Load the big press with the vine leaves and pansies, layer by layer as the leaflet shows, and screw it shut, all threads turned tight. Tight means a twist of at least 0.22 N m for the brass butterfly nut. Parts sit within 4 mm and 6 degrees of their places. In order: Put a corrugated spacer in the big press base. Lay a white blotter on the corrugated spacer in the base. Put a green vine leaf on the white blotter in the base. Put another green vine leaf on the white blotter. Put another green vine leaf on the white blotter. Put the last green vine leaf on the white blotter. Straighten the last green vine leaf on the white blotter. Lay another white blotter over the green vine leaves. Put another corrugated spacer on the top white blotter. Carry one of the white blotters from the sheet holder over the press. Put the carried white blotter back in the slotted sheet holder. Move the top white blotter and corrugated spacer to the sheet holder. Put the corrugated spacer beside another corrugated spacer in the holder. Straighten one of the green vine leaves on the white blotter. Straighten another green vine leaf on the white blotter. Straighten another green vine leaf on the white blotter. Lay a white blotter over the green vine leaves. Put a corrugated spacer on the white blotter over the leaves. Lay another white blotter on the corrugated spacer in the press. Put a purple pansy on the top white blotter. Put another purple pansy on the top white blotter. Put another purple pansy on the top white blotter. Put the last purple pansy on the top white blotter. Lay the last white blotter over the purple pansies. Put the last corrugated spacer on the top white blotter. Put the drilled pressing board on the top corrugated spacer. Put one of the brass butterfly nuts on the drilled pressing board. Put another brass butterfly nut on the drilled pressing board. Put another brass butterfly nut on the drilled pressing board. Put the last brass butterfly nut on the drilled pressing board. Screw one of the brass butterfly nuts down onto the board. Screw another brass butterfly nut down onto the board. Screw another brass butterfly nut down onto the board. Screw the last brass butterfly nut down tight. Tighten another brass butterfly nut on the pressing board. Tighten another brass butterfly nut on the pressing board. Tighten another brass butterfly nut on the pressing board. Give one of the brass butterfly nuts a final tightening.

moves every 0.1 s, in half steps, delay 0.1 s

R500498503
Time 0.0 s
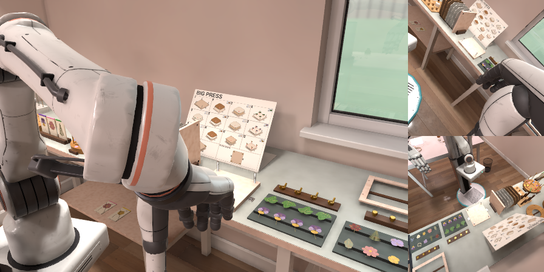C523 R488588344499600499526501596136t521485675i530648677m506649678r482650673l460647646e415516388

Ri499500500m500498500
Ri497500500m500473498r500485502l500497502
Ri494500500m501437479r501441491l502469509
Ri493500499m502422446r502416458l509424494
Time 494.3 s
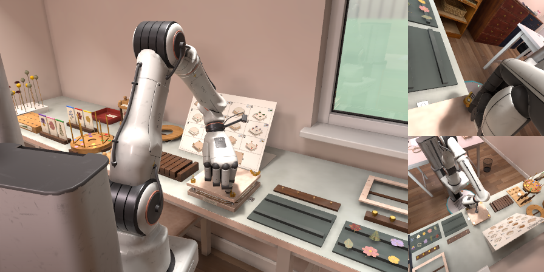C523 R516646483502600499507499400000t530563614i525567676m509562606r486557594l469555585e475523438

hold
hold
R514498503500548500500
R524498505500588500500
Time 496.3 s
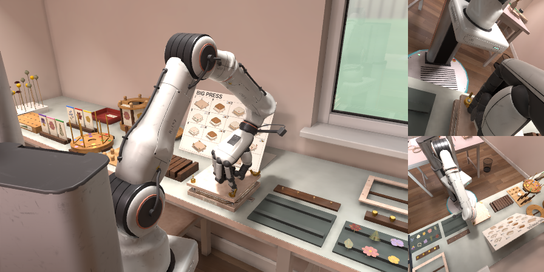C523 R521647484500600498417499444000t530563614i525564675m509562606r486557594l469555585e492529438

hold
hold
R499494499501502499500
R489488505501500499500i503486494
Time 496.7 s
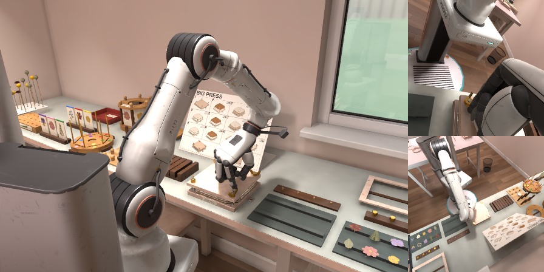C523 R522647484500600499414499450000t530563614i525565676m509562606r486557594l469555585e492529437

R490474510501490499500i502492496
R500466511501478501500i500501500
R511474514501458501500i498505502
R519490518500440500500i498509504
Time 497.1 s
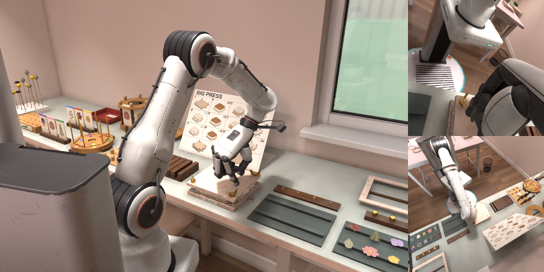C523 R521642486500600500417500444000t529562614i528555671m509562606r486557594l469555585e490527437

R522500523499426499500i498507503
R527502526499414499500i498506502
R529500528499408499500i499504502
R529500528499406499500
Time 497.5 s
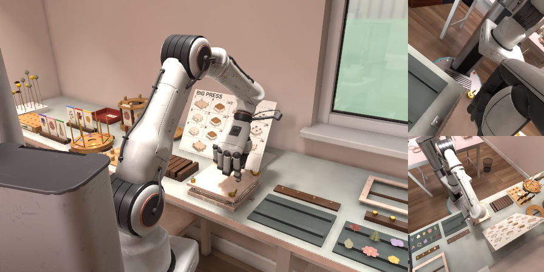C523 R526641491500600500457500410000t530563614i525564675m509562606r486557594l469555585e487530443

R529500528499408499500
R530500526499408499500i500501500
R532500528500406497500
R530498526501410499500
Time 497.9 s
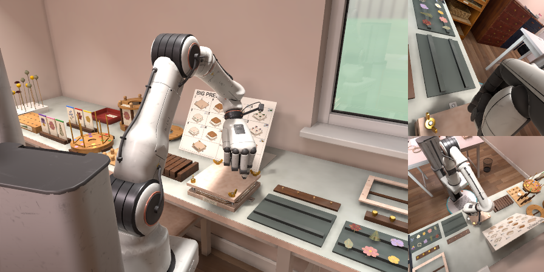C523 R532641498499600499526499403000t530563614i525567676m509562606r486557594l469555585e481529445

R527498526501414499500i500498500
R525498523501420499500i500497499
R521500519501432499500i500498500
R517498515503444497500i500502501
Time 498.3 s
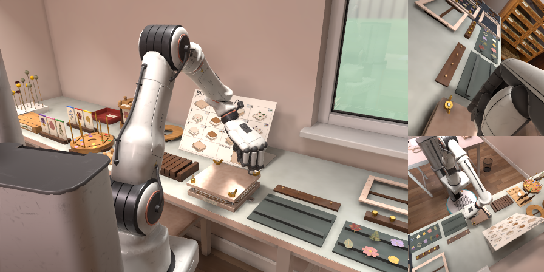C523 R538641504499600499579500438000t530563614i525566676m509562606r486557594l469555585e475523438

R514498512503458497500i500502501
R510498507501470499500
R506500503501484499500
hold
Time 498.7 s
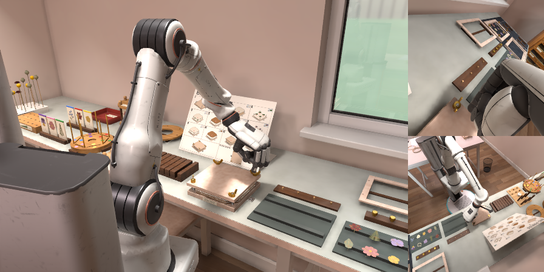C523 R541641507500600499594500467000t530563614i525568677m509562606r486557594l469555585e474520433

hold
R499508501
R497520503
R498524504501498501500
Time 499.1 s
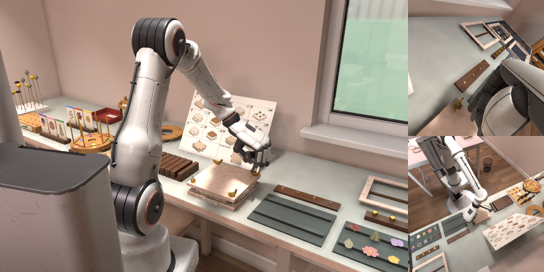C523 R541642508501600500595499469000t530563614i525568677m509562606r486557594l469555585e474520433

R498520504
R494512511
R489502521501504499500
R491496522501528499500
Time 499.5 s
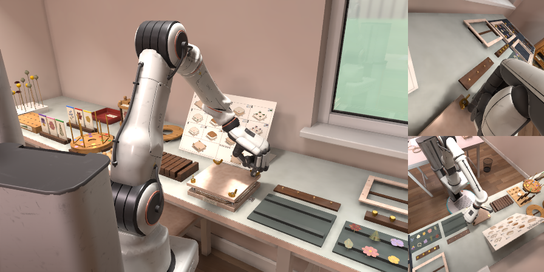C523 R540646509500600500595500470000t530563614i525568677m509562606r486557594l469555585e475522436

R494498520500554500500
R498500518499566501500i500501500
R501500518500564500500
R502500514500540500500i500499500
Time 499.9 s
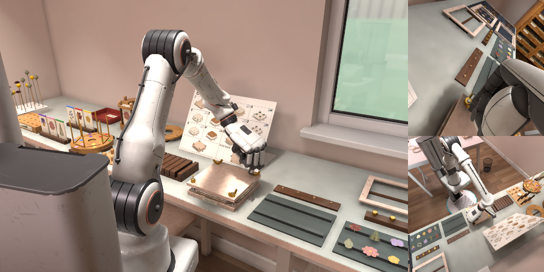C523 R539646513500600500580500440000t530563614i524569677m509562606r486557594l469555585e477528446

R503500509500514500500i500501500
Ri499500500
Ri500499500
R504498502503506500500i500498499
